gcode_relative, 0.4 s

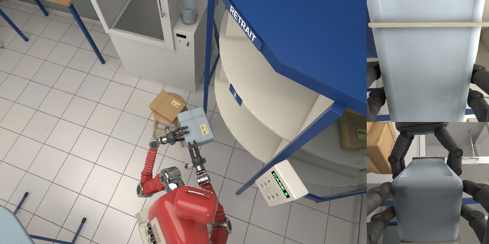R 343 398 706, 13 99 0, 0 0 100, 83, tips 18 -51 147, 18 49 147, -18 49 147, -18 -51 146. L 355 497 706, 99 -12 7, -8 -3 100, 84, tips 18 48 147, 18 -52 146, -18 -51 146, -18 49 146. Camera 169 -59 2206, 12 39 -91, 91 -41 -6

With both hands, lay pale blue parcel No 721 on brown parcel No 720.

T1 G91 G1 X-1.0 Y-0.3 Z-5.8 A0.3 B-0.4 C0.3 S68.4
T1 M100 (ring) 0.0 1.3 0.7
T2 G91 G1 X-0.9 Y0.5 Z-6.3 A-0.2 B-0.4 C0.3 S68.7
